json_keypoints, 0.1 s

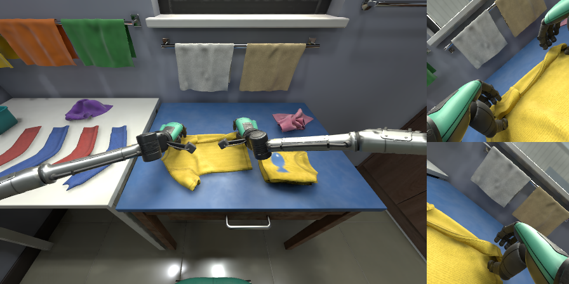R 658 -102 780, 47 5 -88, 88 7 47, 41, tips 15 18 124, 22 74 125, 4 74 125, -12 72 122, -28 77 110. L 616 127 781, 35 -5 -93, -92 13 -36, 40, tips 15 -18 124, 21 -73 126, 4 -73 126, -13 -72 122, -28 -75 110. Base. Head 0 33. Camera 183 0 1217, 70 0 -71, 0 -100 0
{"right": {"points": [602.0, -107.4, 885.7, 630.9, -103.7, 765.3, 684.9, -99.5, 794.0], "thumb": [15.3, 17.6, 124.1], "index": [21.8, 74.1, 125.2], "middle": [4.1, 73.6, 125.2], "ring": [-12.3, 71.6, 121.7], "little": [-28.2, 76.6, 109.5]}, "left": {"points": [573.1, 132.7, 893.0, 587.9, 130.8, 770.2, 643.5, 122.9, 791.7], "thumb": [14.7, -17.9, 124.3], "index": [21.3, -73.4, 125.6], "middle": [4.3, -72.6, 125.6], "ring": [-12.6, -71.7, 122.0], "little": [-28.4, -74.6, 109.6]}, "base": [0.0, 0.0, 0.000], "head": [-0.001, 0.577]}

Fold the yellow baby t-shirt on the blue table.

{"right": {"points": [600.3, -108.1, 887.0, 625.5, -105.1, 765.3, 683.1, -100.5, 794.6], "thumb": [15.3, 16.3, 124.5], "index": [21.2, 76.7, 124.7], "middle": [4.2, 75.9, 125.2], "ring": [-12.5, 76.4, 121.3], "little": [-28.1, 77.7, 109.3]}, "left": {"points": [572.2, 132.7, 893.9, 584.1, 131.0, 770.2, 643.5, 122.6, 792.7], "thumb": [14.8, -16.8, 124.2], "index": [20.9, -76.1, 124.9], "middle": [4.3, -76.5, 124.8], "ring": [-12.8, -76.5, 121.5], "little": [-27.3, -78.8, 109.5]}}
